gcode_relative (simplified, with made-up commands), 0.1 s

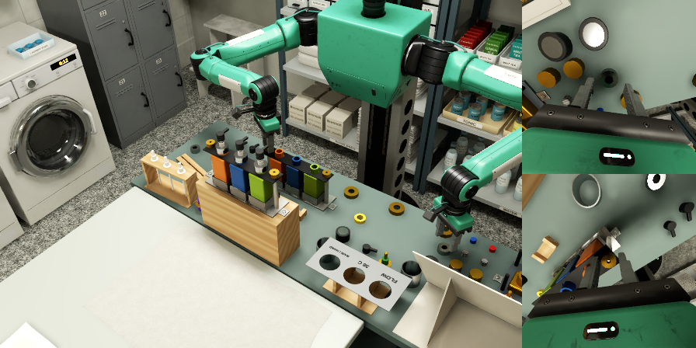R 533 -79 136, 0 1 -100, -49 -87 0, 32. L 498 521 48, 1 0 -100, -50 -87 0, 52. Base. Camera 1535 810 1162, -56 -52 -65, -64 77 -7

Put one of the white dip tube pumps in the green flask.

T1 G91 G1 X4.9 Y-3.8 Z11.9
